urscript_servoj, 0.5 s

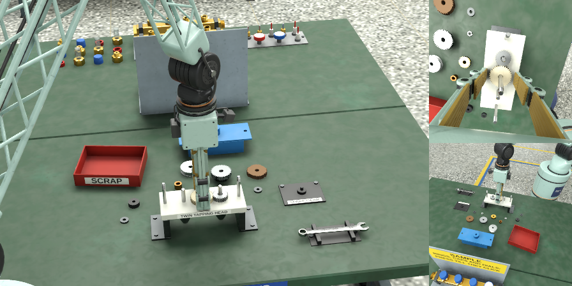R joints 84 36 123 -1 21 45, 99 -626 106, -1 0 -100, -79 61 0, 69. Torso joints 156. Base. Camera -879 233 1137, 60 -56 -57, -69 -72 -3
servoj([1.4587, 0.6229, 2.1443, -0.0141, 0.3743, 0.7778])
rq_move(154)
set_torso([0.156])
set_base([0.000, 0.000, 0.0000])

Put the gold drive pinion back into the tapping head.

servoj([1.4591, 0.4957, 2.1019, -0.0099, 0.5443, 0.7727])
set_base([0.000, 0.000, -0.0002])
